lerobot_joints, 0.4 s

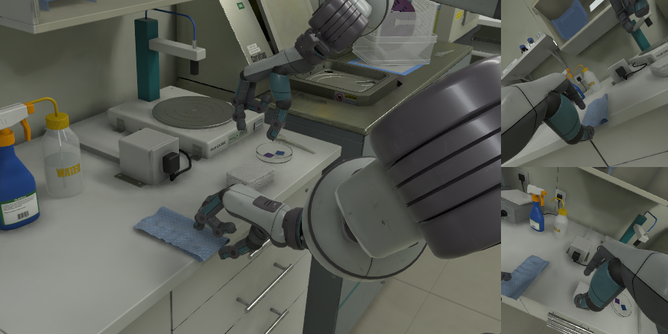R joints 119 20 -96 118 -127 83 -69, 621 157 160, 2 21 -98, 100 -8 0, 31, tips 21 22 154, 22 93 155, 9 54 93. L joints -32 105 9 135 -34 -64 126, 585 369 34, 63 3 -78, -78 -3 -63, 27, tips 21 -25 153, 22 -91 154, 8 -54 92. Torso joints 474. Camera 166 1067 594, 40 -79 -46, -88 -48 5
{"right_j1.pos": 119.4, "right_j2.pos": 20.0, "right_j3.pos": -96.5, "right_j4.pos": 118.1, "right_j5.pos": -126.6, "right_j6.pos": 82.9, "right_j7.pos": -68.6, "right_grip.pos": 26, "right_thumb_x.pos": 21.2, "right_thumb_y.pos": 22.4, "right_thumb_z.pos": 153.5, "right_index_x.pos": 21.6, "right_index_y.pos": 93.2, "right_index_z.pos": 154.8, "right_middle_x.pos": 8.8, "right_middle_y.pos": 54.4, "right_middle_z.pos": 93.0, "left_j1.pos": -31.7, "left_j2.pos": 105.3, "left_j3.pos": 8.5, "left_j4.pos": 135.3, "left_j5.pos": -34.0, "left_j6.pos": -64.1, "left_j7.pos": 126.1, "left_grip.pos": 22, "left_thumb_x.pos": 21.5, "left_thumb_y.pos": -25.4, "left_thumb_z.pos": 152.9, "left_index_x.pos": 22.1, "left_index_y.pos": -90.7, "left_index_z.pos": 154.3, "left_middle_x.pos": 8.4, "left_middle_y.pos": -54.2, "left_middle_z.pos": 92.5, "t1.pos": 474.1}

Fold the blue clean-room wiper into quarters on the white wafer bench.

{"right_j1.pos": 119.4, "right_j2.pos": 20.0, "right_j3.pos": -96.5, "right_j4.pos": 118.1, "right_j5.pos": -126.6, "right_j6.pos": 82.9, "right_j7.pos": -68.6, "right_grip.pos": 26, "right_thumb_x.pos": 21.4, "right_thumb_y.pos": 22.1, "right_thumb_z.pos": 153.4, "right_index_x.pos": 21.1, "right_index_y.pos": 93.6, "right_index_z.pos": 154.5, "right_middle_x.pos": 8.8, "right_middle_y.pos": 54.2, "right_middle_z.pos": 92.8, "left_j1.pos": -49.7, "left_j2.pos": 108.0, "left_j3.pos": 15.6, "left_j4.pos": 127.4, "left_j5.pos": -57.4, "left_j6.pos": -72.5, "left_j7.pos": 138.5, "left_grip.pos": 22, "left_thumb_x.pos": 21.7, "left_thumb_y.pos": -25.3, "left_thumb_z.pos": 152.8, "left_index_x.pos": 22.1, "left_index_y.pos": -90.4, "left_index_z.pos": 154.2, "left_middle_x.pos": 8.4, "left_middle_y.pos": -54.4, "left_middle_z.pos": 92.6, "t1.pos": 474.0}
